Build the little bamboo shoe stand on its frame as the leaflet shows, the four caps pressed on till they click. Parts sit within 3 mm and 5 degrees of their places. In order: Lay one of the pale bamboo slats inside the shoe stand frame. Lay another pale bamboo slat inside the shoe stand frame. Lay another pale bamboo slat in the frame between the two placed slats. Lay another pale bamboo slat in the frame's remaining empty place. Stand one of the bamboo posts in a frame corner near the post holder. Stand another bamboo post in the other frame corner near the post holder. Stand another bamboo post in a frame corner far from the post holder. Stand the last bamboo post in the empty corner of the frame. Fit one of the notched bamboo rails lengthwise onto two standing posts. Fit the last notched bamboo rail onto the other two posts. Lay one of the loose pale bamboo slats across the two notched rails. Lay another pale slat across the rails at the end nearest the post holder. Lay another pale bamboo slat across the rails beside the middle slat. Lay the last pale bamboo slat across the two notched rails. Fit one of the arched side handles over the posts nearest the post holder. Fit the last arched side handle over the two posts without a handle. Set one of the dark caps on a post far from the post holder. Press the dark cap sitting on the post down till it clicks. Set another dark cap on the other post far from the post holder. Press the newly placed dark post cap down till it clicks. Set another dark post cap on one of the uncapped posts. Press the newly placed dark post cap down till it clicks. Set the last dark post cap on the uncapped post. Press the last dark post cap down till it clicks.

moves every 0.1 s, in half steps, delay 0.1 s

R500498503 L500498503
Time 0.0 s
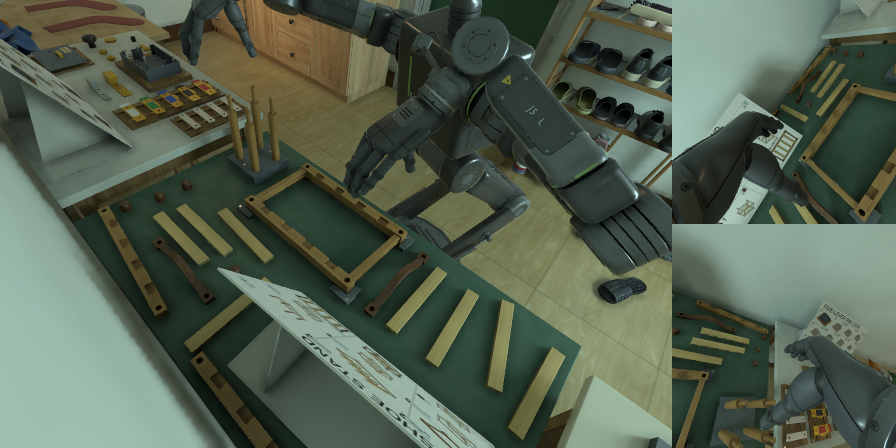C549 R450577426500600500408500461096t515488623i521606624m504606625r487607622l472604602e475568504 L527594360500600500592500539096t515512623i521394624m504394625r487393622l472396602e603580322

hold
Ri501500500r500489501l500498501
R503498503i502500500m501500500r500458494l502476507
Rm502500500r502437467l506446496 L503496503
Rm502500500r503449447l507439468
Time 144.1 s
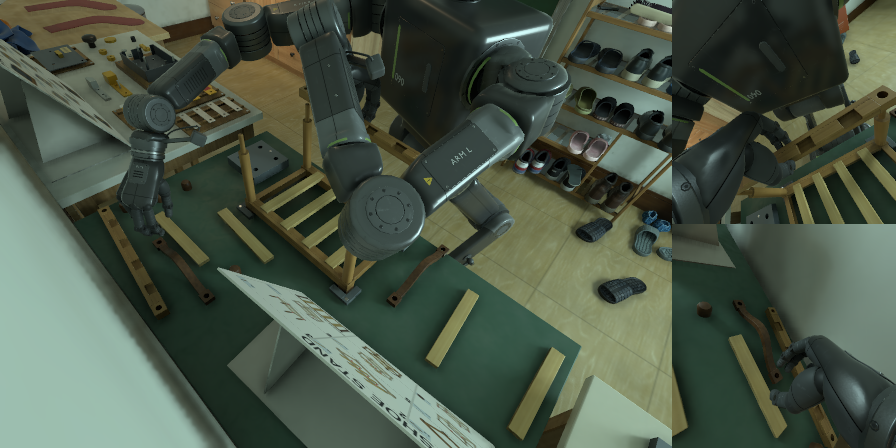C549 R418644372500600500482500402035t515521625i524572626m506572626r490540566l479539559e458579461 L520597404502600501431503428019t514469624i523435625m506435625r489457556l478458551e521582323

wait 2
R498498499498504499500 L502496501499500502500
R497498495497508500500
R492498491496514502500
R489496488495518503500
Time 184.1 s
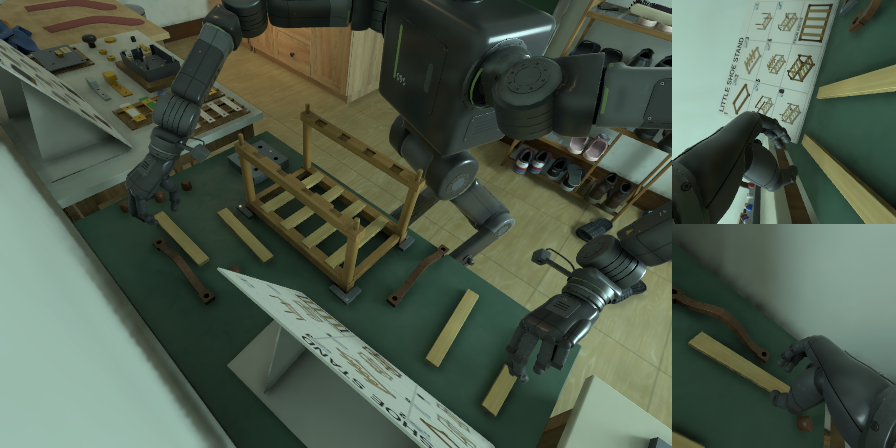C549 R414647380500600500432500427036t515521624i524572625m506572625r490540566l479539560e456568466 L592640297489580441592531525036t515478624i524427625m506428625r490460566l478461560e647535335

L499426502e462418513
L497432500e453422504
L497442500e456434503
L499460502e466454501
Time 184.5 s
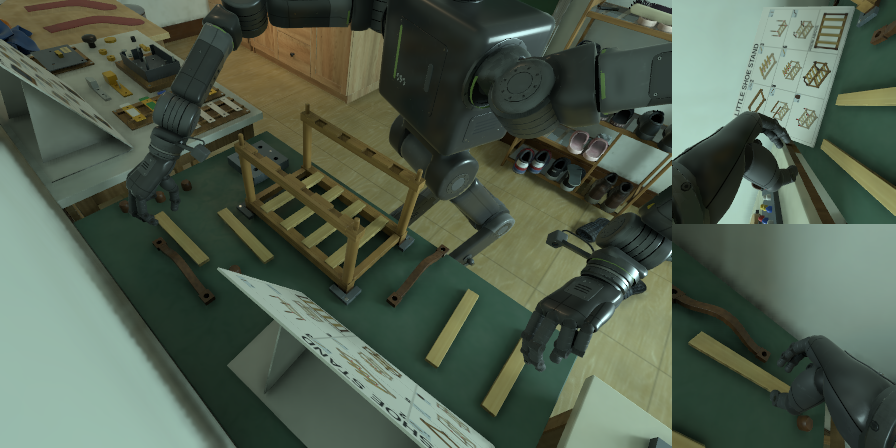C549 R414647380500600500432500427036t515521624i524572625m506572625r490540566l479539560e456568466 L592626297490580441592531525036t515478624i524427625m506428625r490460566l478461560e639520337

L499476502e476474498
L499488502e487488497
L499494502
hold
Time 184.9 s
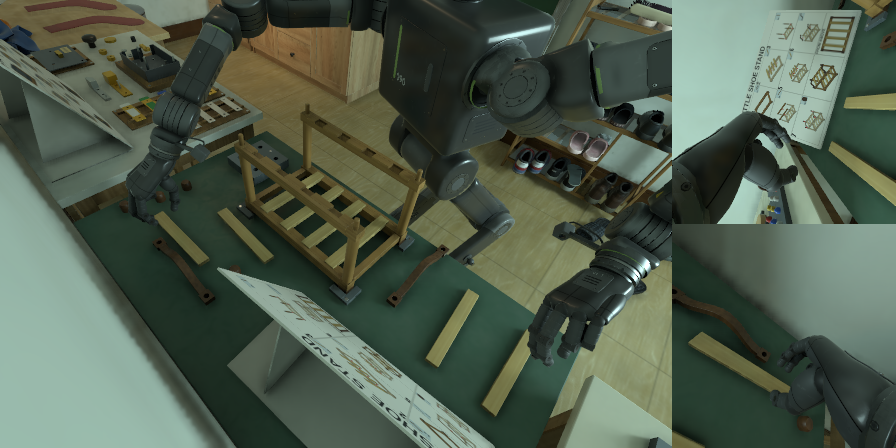C549 R414647380500600500432500427036t515521624i524572625m506572625r490540566l479539560e456568466 L592623297489580441592531525036t515478624i524427625m506428625r490460566l478461560e636516337

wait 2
L491494498e492496494
L479490494e483492486
L462482487e472486480
L443476482e473486486
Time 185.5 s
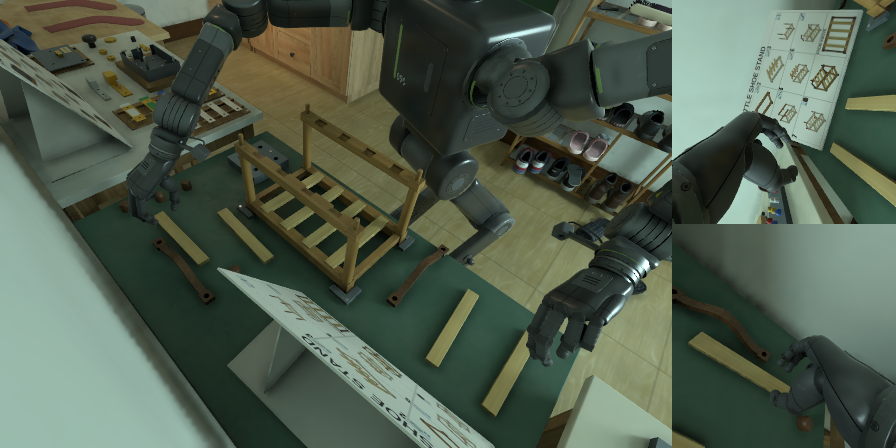C549 R414647380500600500432500427036t515521624i524572625m506572625r490540566l479539560e456568466 L589622296489580441592531525036t515478624i524427625m506428625r490460566l478461560e633515334

L423470474503500500500e475484493
L409464473504502498500e474482494
L400458474508504499500e477480497
L397458478513504497500e471478495
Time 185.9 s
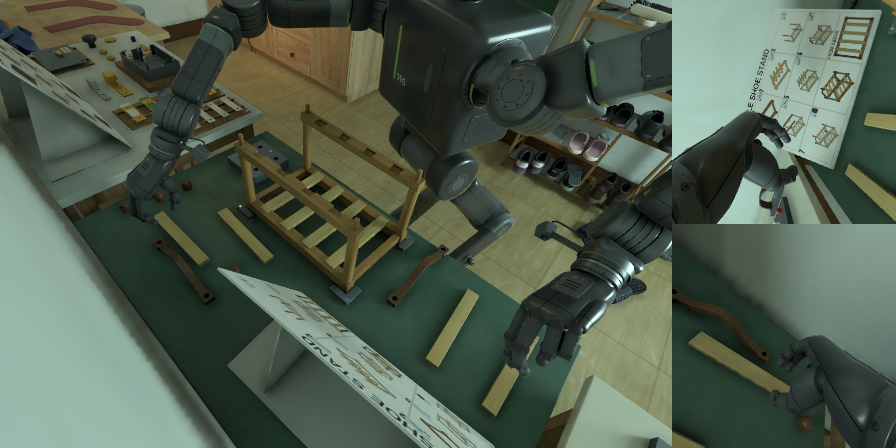C549 R414647380500600500432500427036t515521624i524572625m506572625r490540566l479539560e456568466 L574617291490581443592530525036t515478624i524427625m506428625r490460566l478461560e628511333

L395456484515504497500e455472492
L394454491515506497500e439466492
L393450501517506498500e441466496
L397450509517506498500e453472501
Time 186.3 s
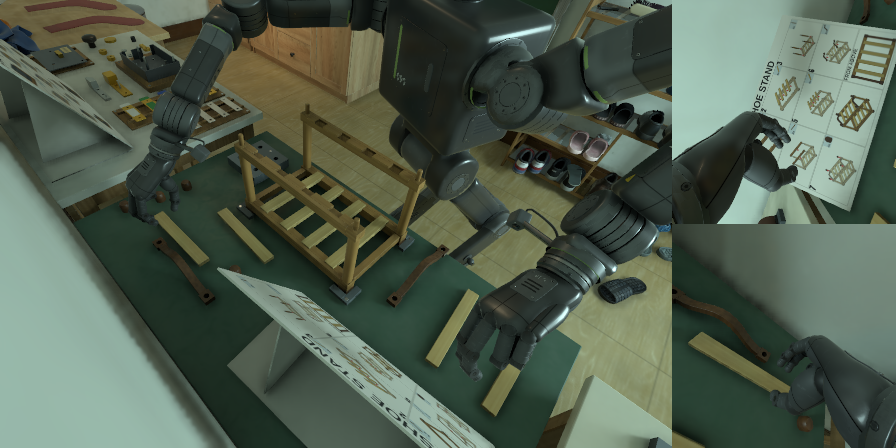C549 R414647380500600500432500427036t515521624i524572625m506572625r490540566l479539560e456568466 L553609288490587452594524525036t515478624i524427625m506428625r490460566l478461560e617505332

L401446523517506498500e458474507
L408446534515506497500e459472513
L427452539513504497500e470478515
L444460537511504499500e488488511
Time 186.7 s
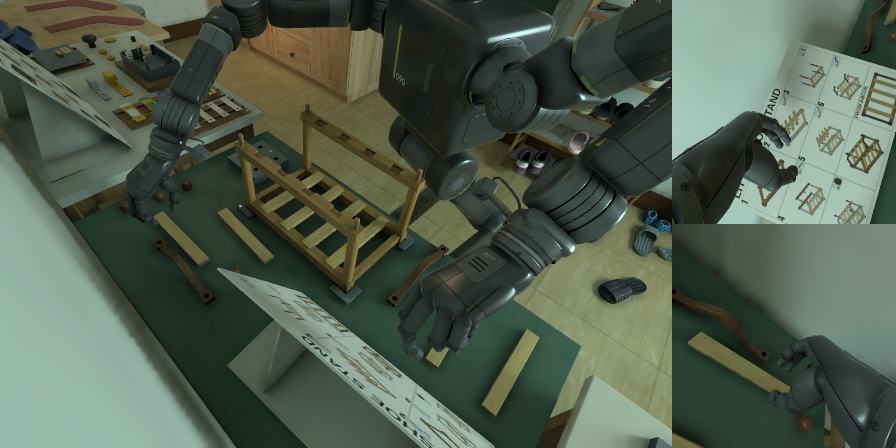C549 R414647380500600500432500427036t515521624i524572625m506572625r490540566l479539560e456568466 L533599293491593463595519524036t515478624i524427625m506428625r490460566l478461560e608498334

L457466537511502499500e503498505
L463466537508502499500e507502503
L466466539508502499500e507502503
L470468540510504498500e507502503
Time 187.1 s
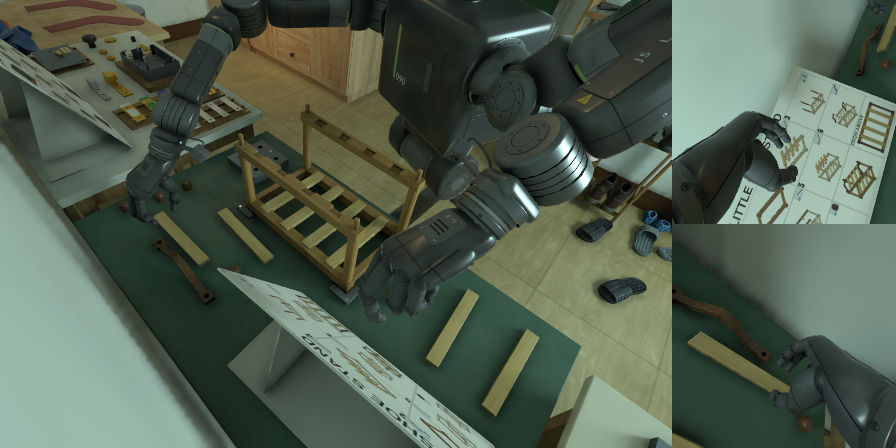C549 R414647380500600500432500427036t515521624i524572625m506572625r490540566l479539560e456568466 L524592300492595470596516524036t515478624i524427625m506428625r490460566l478461560e608498335

L469466542510504498500e506500502
L468462546510504498500e503500503
L466458555513502497500e503500500
L463454562514504496500e508514483
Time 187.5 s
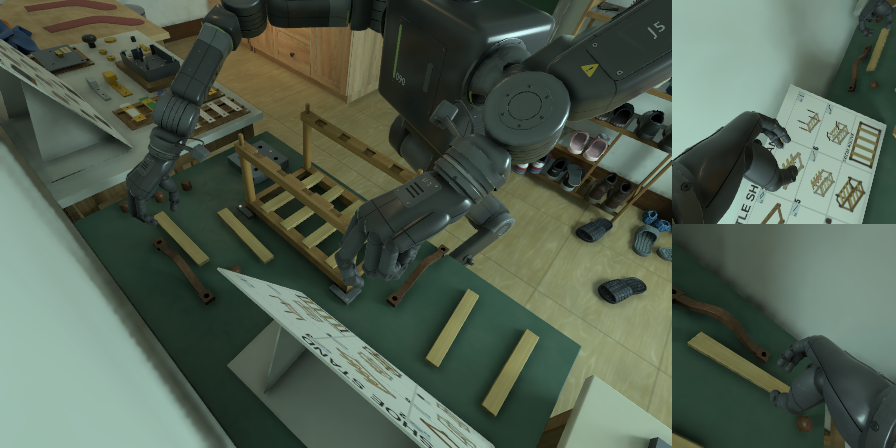C549 R414647380500600500432500427036t515521624i524572625m506572625r490540566l479539560e456568466 L518586309493597476597512522036t515478624i524427625m506428625r490460566l478461560e609498336

L458444571517504495500e512534456
L456438577517506495500e505546437
L457432578518506494500e488542436
L457432576518506494500e467534442
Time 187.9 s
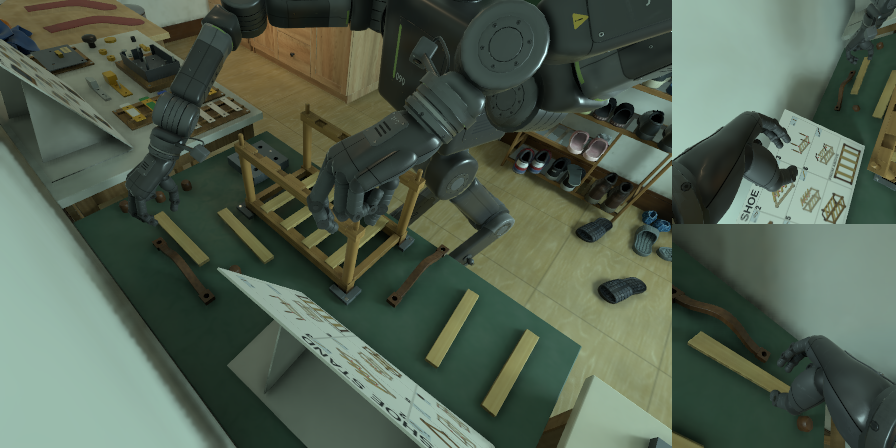C549 R414647380500600500432500427036t515521624i524572625m506572625r490540566l479539560e456568466 L509575323496599487598507520036t515478624i524427625m506428625r490460566l478461560e609505326

L455428572517506495500e456522456
L457428566514504496500e451500481
L463434555511502496500e454492491
L470446543507502498500e461490497
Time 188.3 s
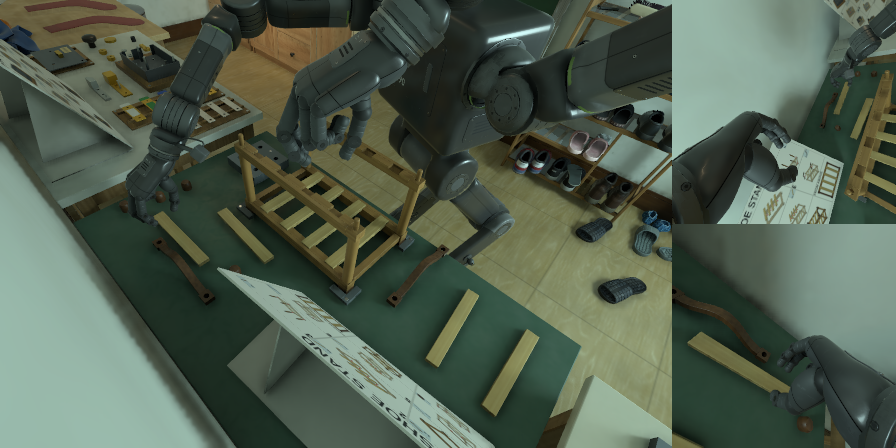C549 R414647380500600500432500427036t515521624i524572625m506572625r490540566l479539560e456568466 L501561337500600497598501517036t515478624i524427625m506428625r490460566l478461560e599506321

L480462528e473496496
L489476517e483500496
L495486509502500501500e491502495
Le497502497
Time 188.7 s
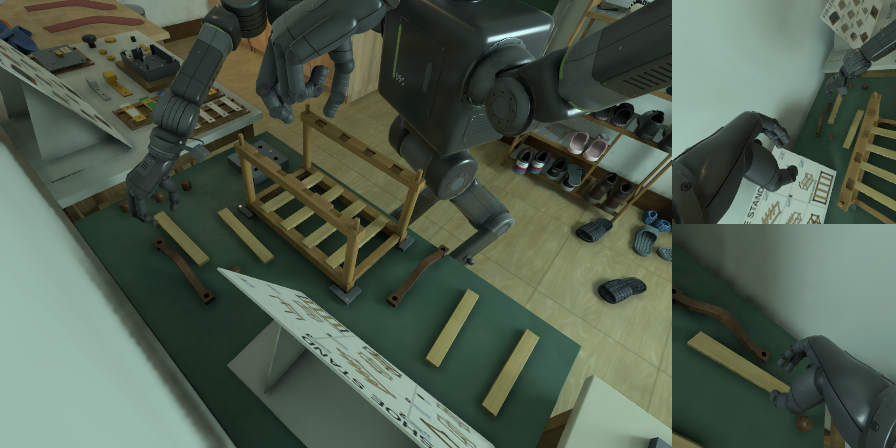C549 R414647380500600500432500427036t515521624i524572625m506572625r490540566l479539560e456568466 L497554342500600499599500517036t515478624i524427625m506428625r490460566l478461560e595505320

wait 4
L503498503
hold
L503498503
hold
hold
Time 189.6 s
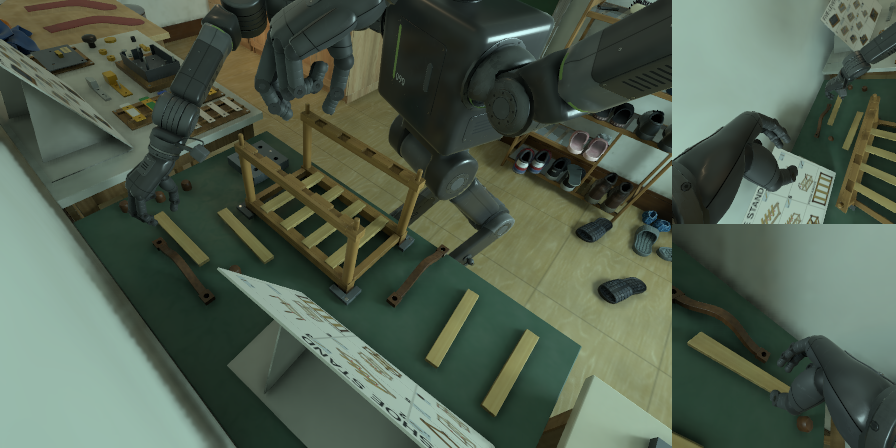C549 R414647380500600500432500427036t515521624i524572625m506572625r490540566l479539560e456568466 L497554342500600500599500517036t515478624i524427625m506428625r490460566l478461560e596506320

L503498500
L505498494
L511496480499498502500e515506497
L519494464e527510496
L529494449497498503500e538518492
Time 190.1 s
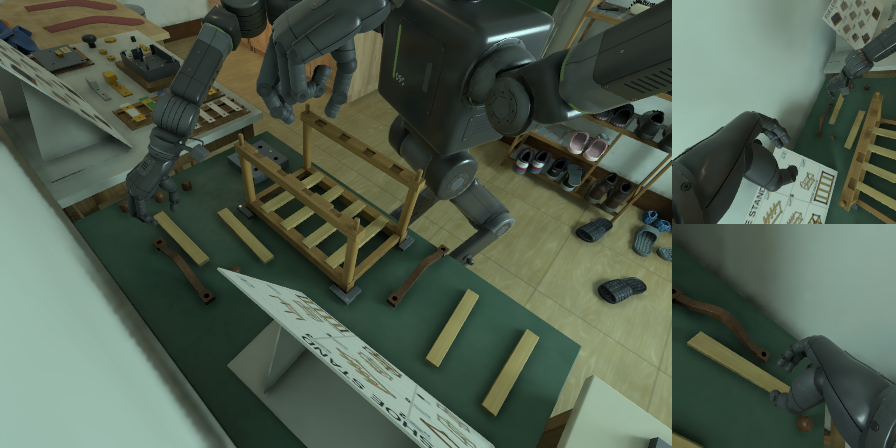C549 R414647380500600500432500427036t515521624i524572625m506572625r490540566l479539560e456568466 L498554338499600500598501517036t515478624i524427625m506428625r490460566l478461560e599507319

L534496435497496503500e544530487
L542500426e549538483
L550508419e554548482
L554516418e556556478
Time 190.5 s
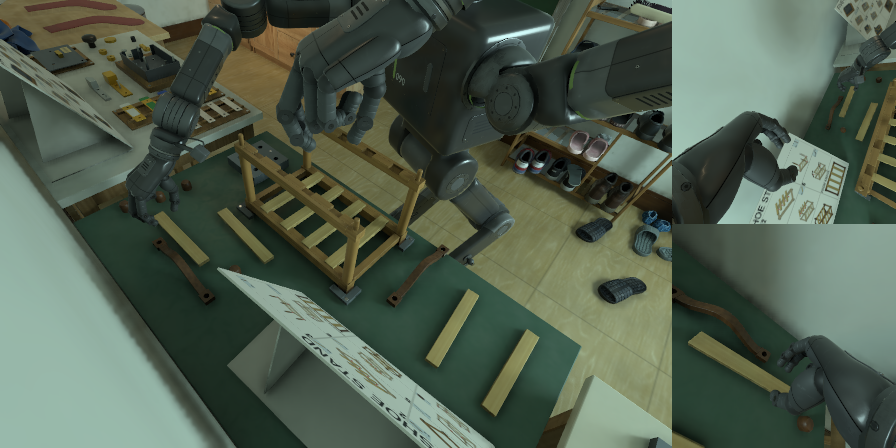C549 R414647380500600500432500427036t515521624i524572625m506572625r490540566l479539560e456568466 L506554323498600499598503519036t515478624i524427625m506428625r490460566l478461560e609515316

L557530420502504501500e556568476
L555540429504508501500e551574475
L550554438504514501500e543584473
L540564450504518498500e531588471
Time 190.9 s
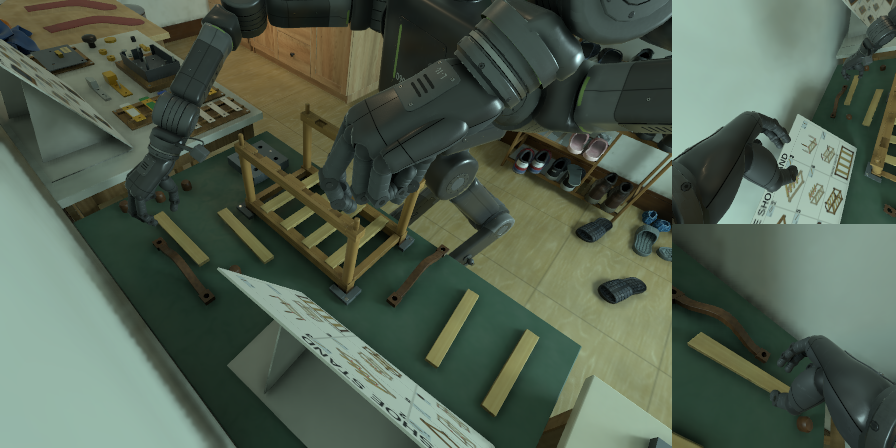C549 R414647380500600500432500427036t515521624i524572625m506572625r490540566l479539560e456568466 L517562308497600502599503514036t515478624i524427625m506428625r490460566l478461560e619530311

L528574466504524498500e517590470
L515580481504530498500e504590470
L503582497504536498500e490592468
L491580511504540498500e474586469
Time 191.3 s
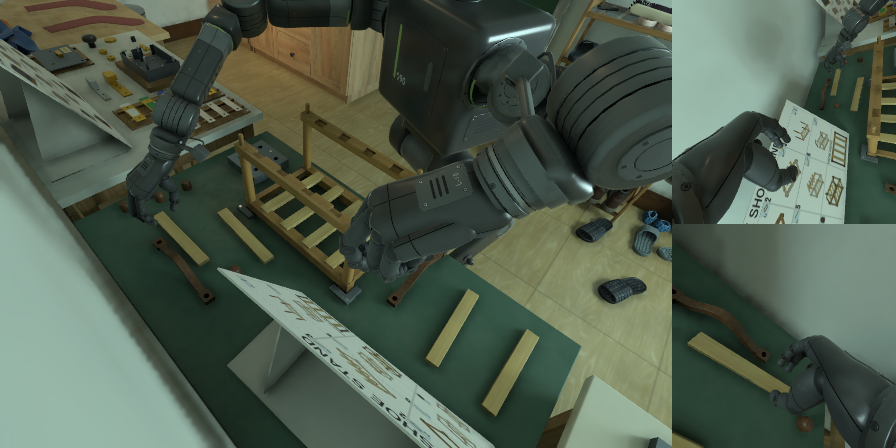C549 R414647380500600500432500427036t515521624i524572625m506572625r490540566l479539560e456568466 L521579303498600506600503494036t515478624i524427625m506428625r490460566l478461560e620549304

L481576523501542498500e467578471
L474570533499546502500e459568472
L469560539497546500500e452560477
L468552543496544502500e446550477
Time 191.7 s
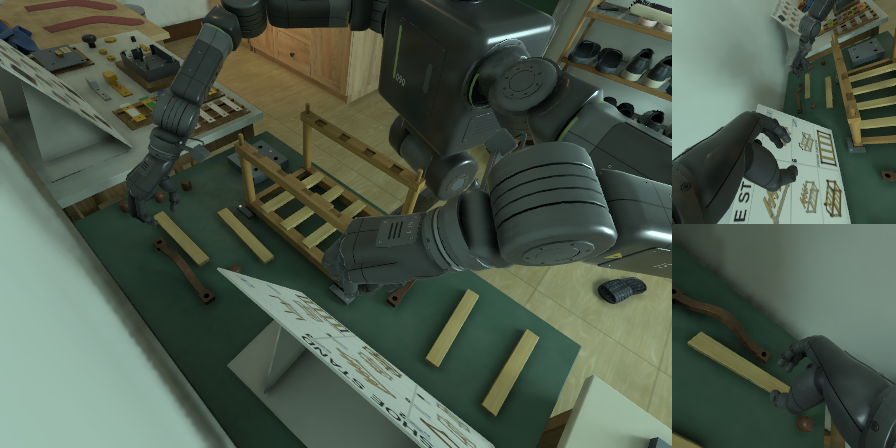C549 R414647380500600500432500427036t515521624i524572625m506572625r490540566l479539560e456568467 L516593308500600507593503463036t515478624i524427625m506428625r490460566l478461560e612563299

L468542543494542501500e448538481
L470536543493538502500e453526485
L474526538493534502500e453516488
L481522533494528501500e464514491
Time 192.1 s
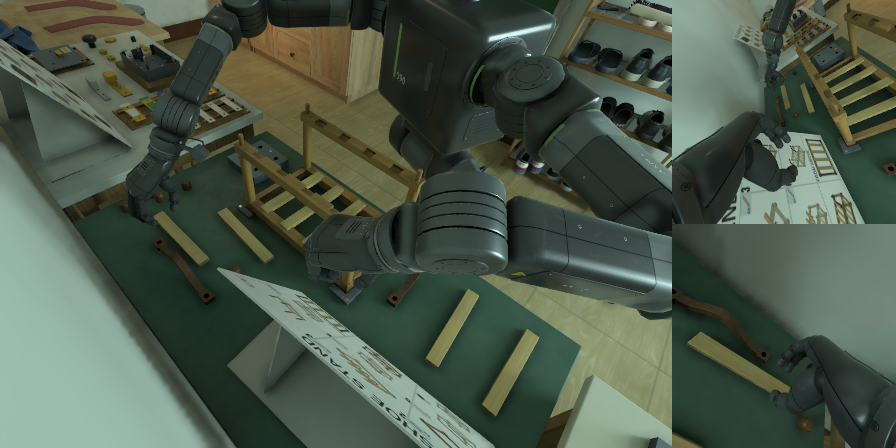C549 R414647380500600500432500427036t515521624i524572625m506572625r490540566l479539560e456568466 L510601316500600502580501440036t515478624i524427625m506428625r490460566l478461560e602569296

L486514524496522502500e471508495
L491508518497514500500
L497502510497508500500
hold
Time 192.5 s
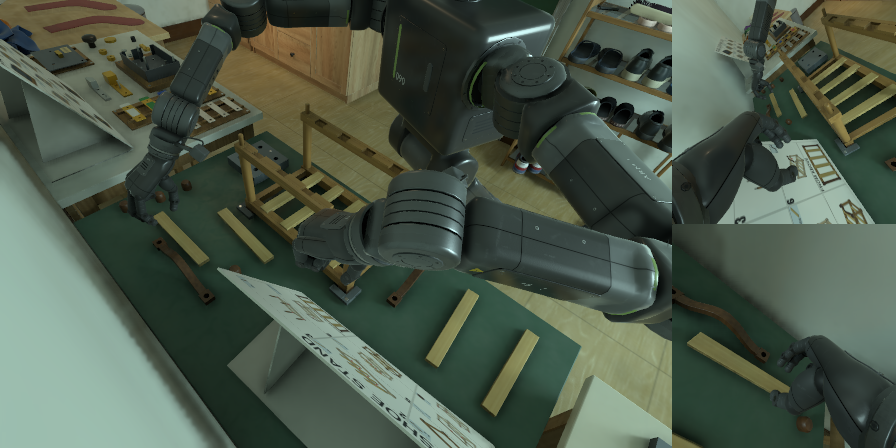C549 R414647380500600500432500427036t515521624i524572625m506572625r490540566l479539560e456568466 L507604319500600500572500431036t515478624i524427625m506428625r490460566l478461560e597571295

L500498503500500500500
hold
hold
L510502500
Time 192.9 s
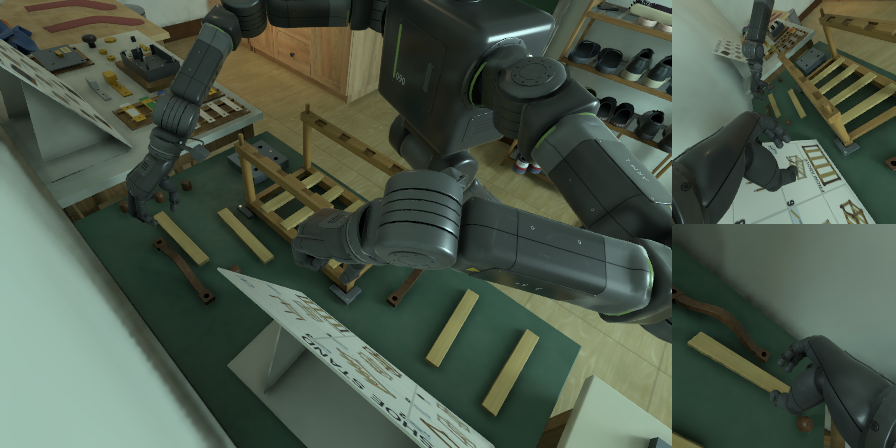C549 R414647380500600500432500427036t515521624i524572625m506572625r490540566l479539560e456568466 L507604319500600500572500431036t515478624i524427625m506428625r490460566l478461560e597571295

L521506499
L541516494
L558526492
L578536486
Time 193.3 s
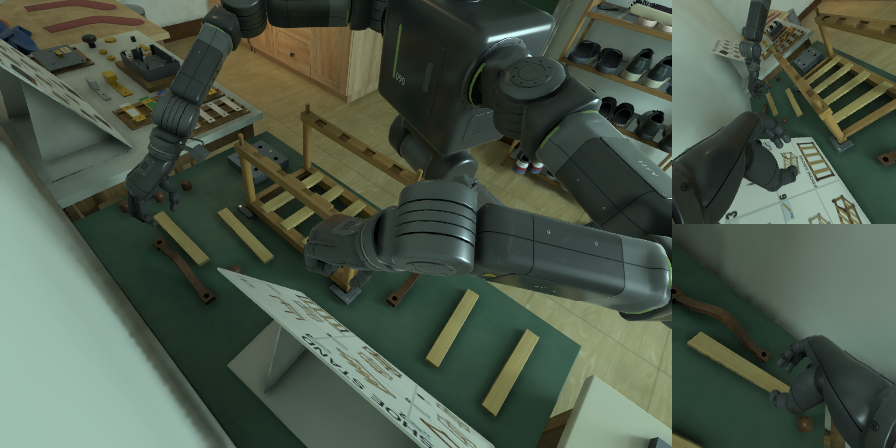C549 R414647380500600500432500427036t515521624i524572625m506572625r490540566l479539560e456568466 L514607318500600500572500431036t515478624i524427625m506428625r490460566l478461560e606568297

L592542485
L599546482
L601548484e580444547
L599548482e572454548
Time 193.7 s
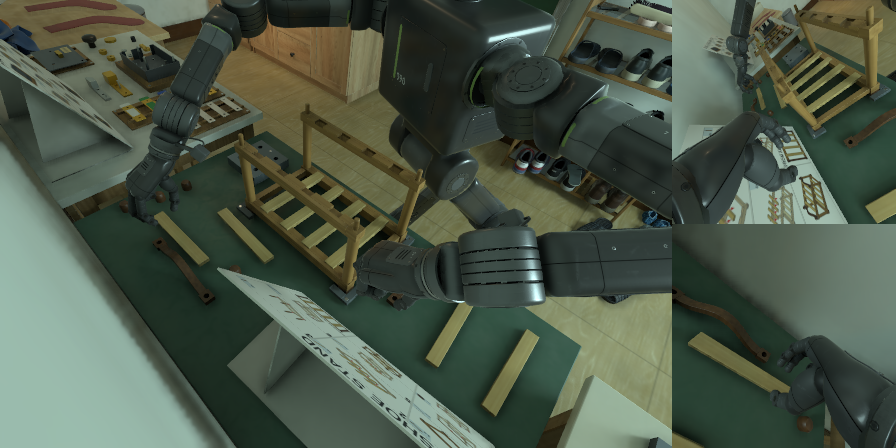C549 R414647380500600500432500427036t515521624i524572625m506572625r490540566l479539560e456568466 L533617314500600500572500431036t515478624i524427625m506428625r490460566l478461560e623556305

L601548484
L599546482
L602548482500500500500
L599546482
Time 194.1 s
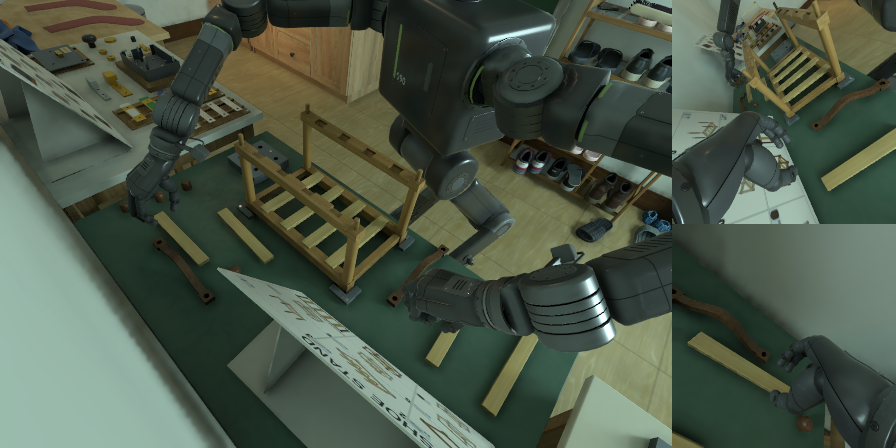C549 R414647380500600500432500427036t515521624i524572625m506572625r490540566l479539560e456568466 L553627310500600500572500431036t515478624i524427625m506428625r490460566l478461560e635548314

L600548481
L599548482
L600548481
L596544483
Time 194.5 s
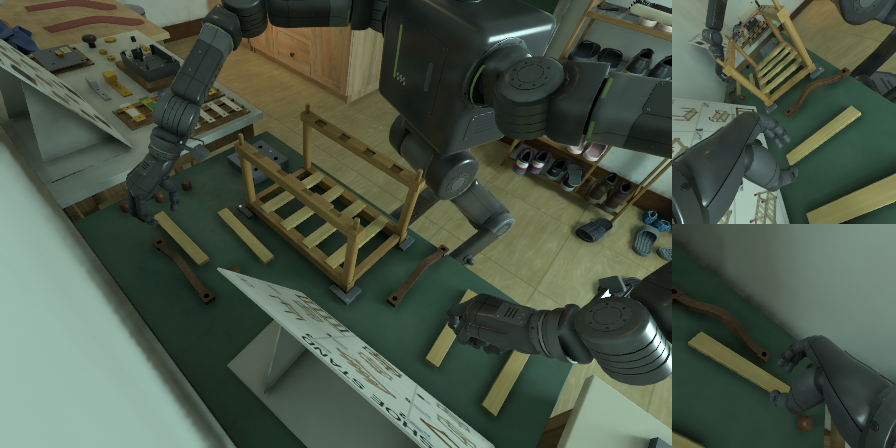C549 R414647380500600500432500427036t515521624i524572625m506572625r490540566l479539560e456568466 L574637306499600500572501431036t515478624i524427625m506428625r490460566l478461560e642546322

L591544483
L577536488
L563530489
L542518493
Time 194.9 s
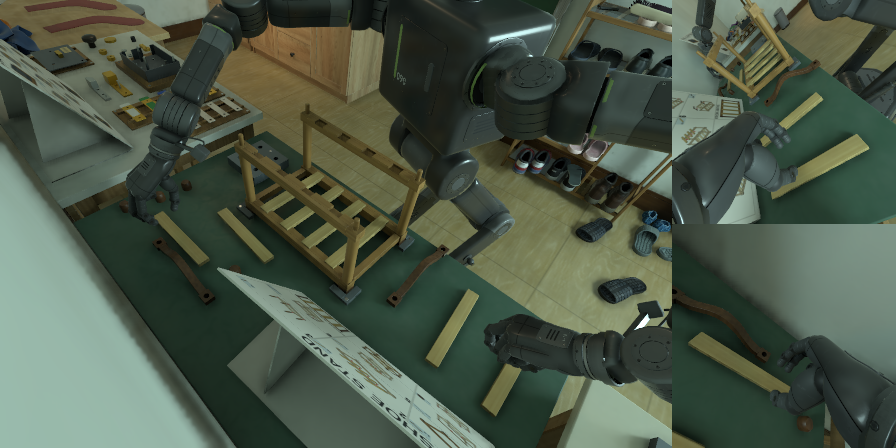C549 R414647380500600500432500427036t515521624i524572625m506572625r490540566l479539560e456568466 L590645303499600500572501431036t515478624i524427625m506428625r490460566l478461560e645547325

L524510496
L511504499
hold
hold
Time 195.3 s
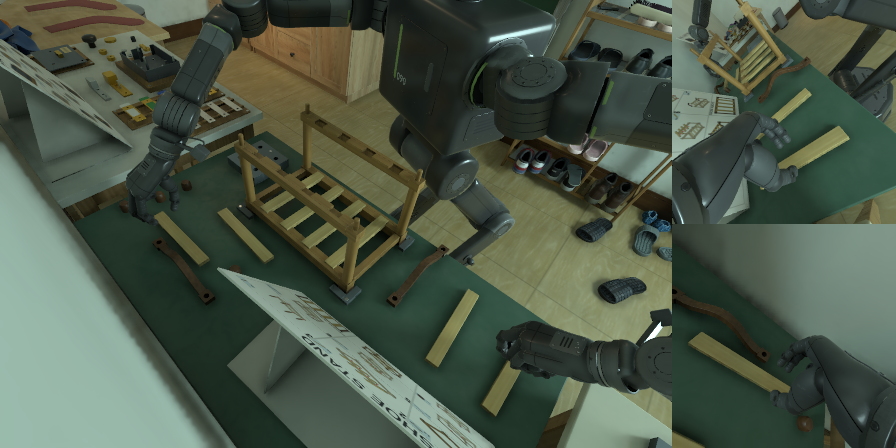C549 R414647380500600500432500427036t515521624i524572625m506572625r490540566l479539560e456568466 L594647302500600500572500431036t515478624i524427625m506428625r490460566l478461560e646548326

hold
hold
hold
L496498502
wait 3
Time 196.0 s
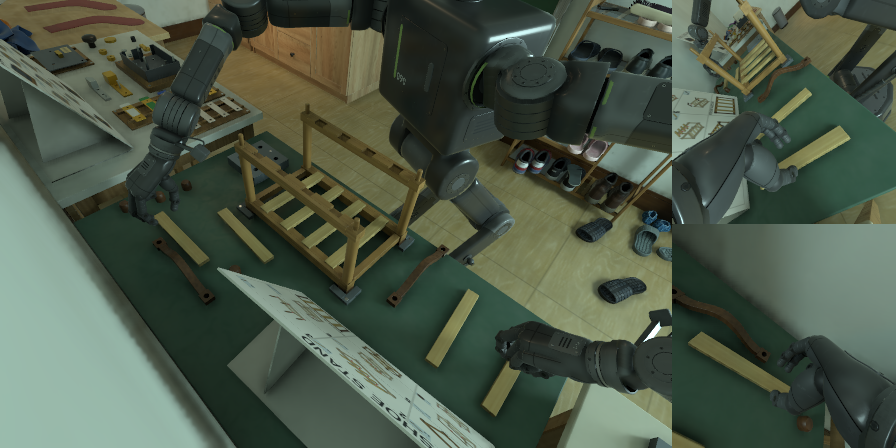C549 R414647380500600500432500427036t515521624i524572625m506572625r490540566l479539560e456568466 L593647302500600500572500431036t515478624i524427625m506428625r490460566l478461560e645548325

L500508500
L500518500
L498528499
L498530499
L499526502
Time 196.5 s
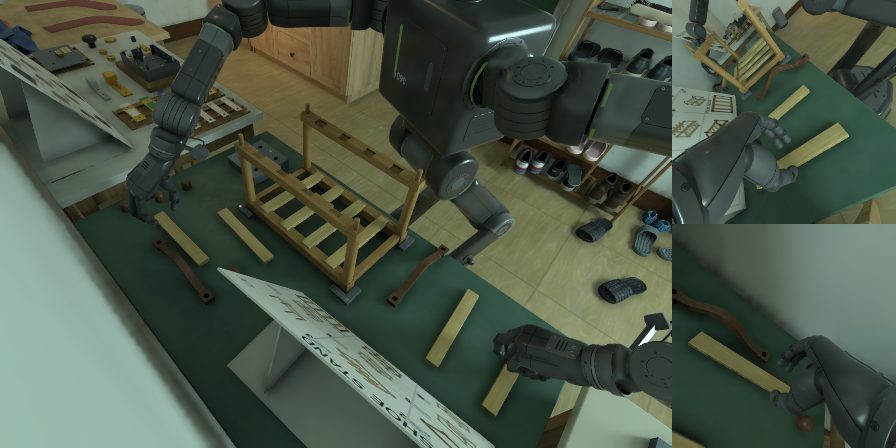C549 R414647380500600500432500427036t515521624i524572625m506572625r490540566l479539560e456568466 L593652302500600500572500431036t515478624i524427625m506428625r490460566l478461560e644550323

L500518503t500498500i500503500m500503500
L500510503t500496500i500505500m500505500
L499504502i500505500
L499502502t500497500i500505500m500505500
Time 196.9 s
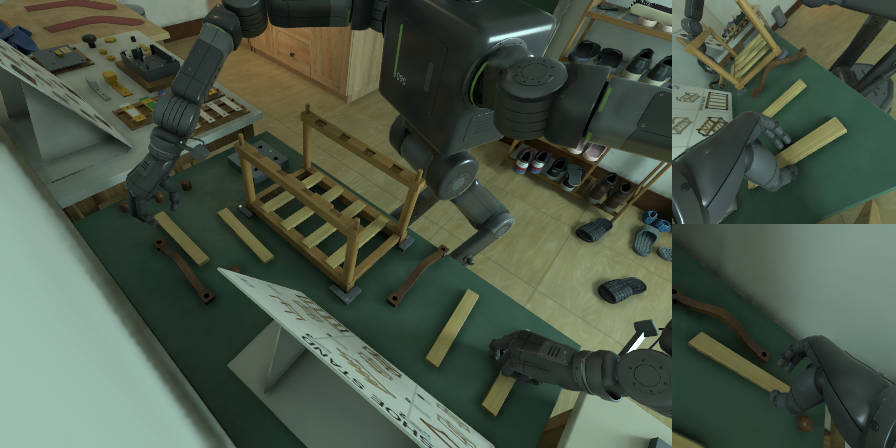C549 R414647380500600500432500427036t515521624i524572625m506572625r490540566l479539560e456568466 L593655302500600500572500431030t515476624i524431625m506432625r490460566l478461560e643552322

Lt500497500i500505500m500505500
Lt500497500i500505500m500505500
Lt500501500i500506500m501500500
Lt500498499i500502499m500501499
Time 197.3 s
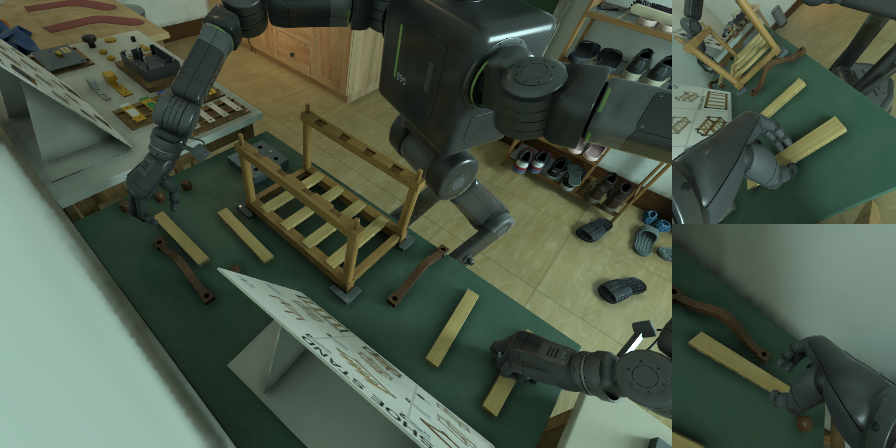C549 R414647380500600500432500427036t515521624i524572625m506572625r490540566l479539560e456568466 L593656302500600500572500431024t515474624i524436626m506436626r490460566l478461560e643552321

Lt501493499i499502499m500503499r500500498l501499498
Lt501488497i499503498m500505498r500500497
Lt501490498l501499497
Lt501490498i499505499m500505498r500500497
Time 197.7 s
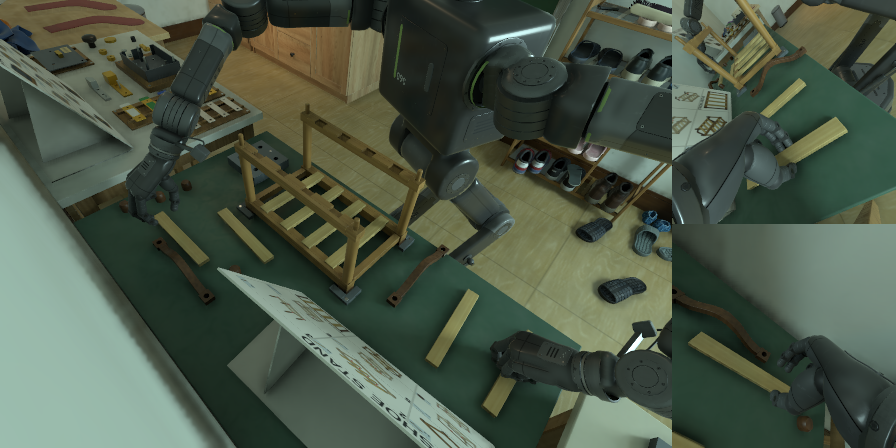C549 R414647380500600500432500427036t515521624i524572625m506572625r490540566l479539560e456568466 L593656302500600500572500431022t515473624i524436625m507436625r490460564l479460558e643552322

Lr500500497l501500498
Ll500500498
Lr500500497l500500498
Le511518509
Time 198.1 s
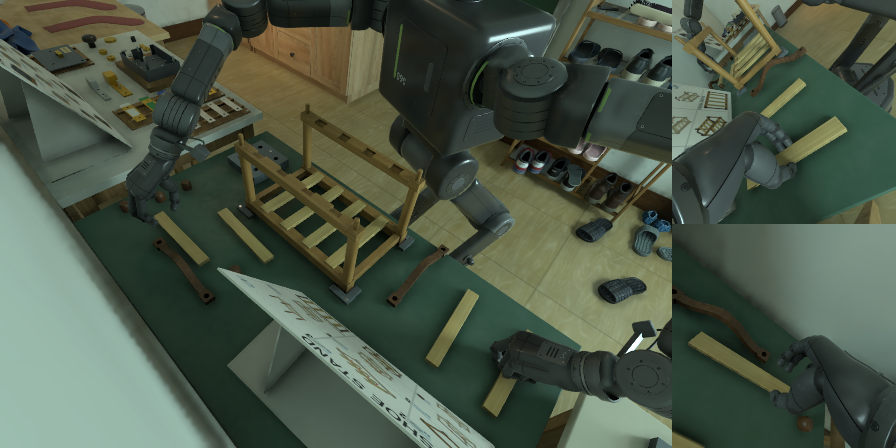C549 R414647380500600500432500427036t515521624i524572625m506572625r490540566l479539560e456568466 L593656302500600500572500431022t515473624i523436626m507436625r490460560l479460555e643552321

Lr500499497l500499498e519526518
Le522532520
Le519532518
L499494502r500499498l500499498e518526519
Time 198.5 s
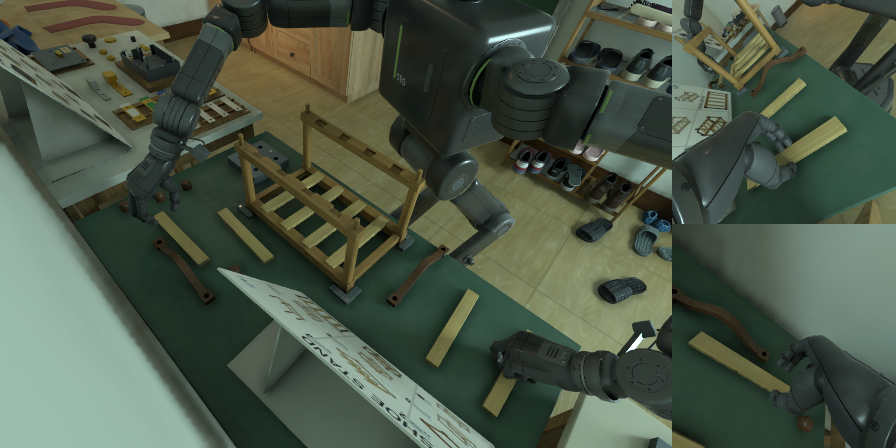C549 R414647380500600500432500427036t515521624i524572625m506572625r490540566l479539560e456568467 L593656302500600500572500431022t515473624i523436626m507436625r490459558l478459553e647558325

L500488500e511512514
L499474502
L493460505498500499500t500491498r500498499
L488450511
